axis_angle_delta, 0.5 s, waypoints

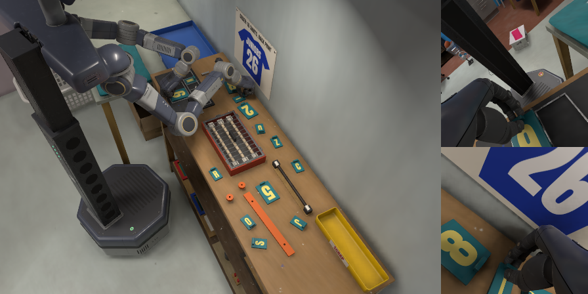R 617 -318 23, 0 0 -100, 96 -30 0, 4, tips 15 36 125, 24 55 127, 7 55 126, -10 40 66, -21 39 60. L 366 -90 39, 7 5 -100, 94 -34 5, 3, tips 15 -39 124, 24 -57 125, 6 -56 125, -10 -43 56, -22 -42 51. Base. Camera -328 -1104 1243, 43 42 -80, 70 -71 0

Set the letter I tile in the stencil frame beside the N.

right position: 0.0 0.0 -0.1; rotation: 0.05 0.95 -0.30 0.1; gripper: 0.0; thumb: 0.2 1.5 -0.6; index: -0.2 -0.7 -0.3; middle: -0.1 -0.6 -0.3; ring: 0.0 0.0 -0.3; little: 0.0 0.0 -0.3
left position: 0.1 -0.2 -0.7; rotation: -0.34 -0.94 -0.02 3.5; gripper: 0.0; thumb: 0.1 -1.3 -0.4; index: -0.1 0.5 -0.2; middle: 0.0 0.5 -0.2; ring: 0.0 0.1 0.0; little: 0.0 0.0 0.0
base: 0.0 0.0 0.0
